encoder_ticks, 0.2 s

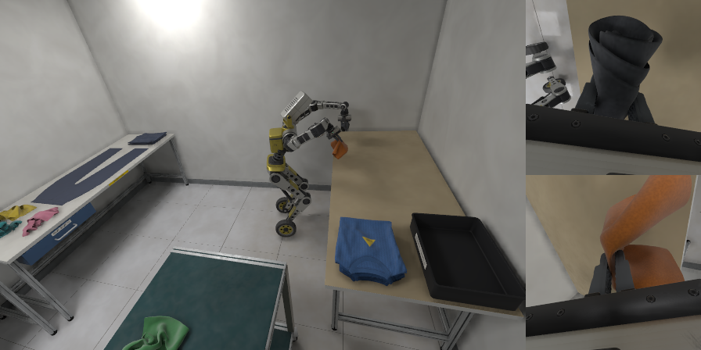R joints 133 35 -113 122 -96 76 4, 451 -128 996, 59 -10 -80, -79 13 -60, 8. L joints 114 29 -109 66 -70 89 101, 558 197 966, 5 -1 -100, 91 -40 5, 35. Torso joints 299. Base. Camera 34 -1970 1913, -11 84 -54, 99 5 -13
3558,2446,763,3433,952,2917,2097,8,3343,2373,810,2804,1255,3066,3199,35,299,0,0,2048

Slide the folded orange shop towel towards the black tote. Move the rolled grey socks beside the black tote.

3587,2472,766,3411,985,2916,2032,6,3371,2395,817,2845,1266,3082,3234,35,299,0,0,2048
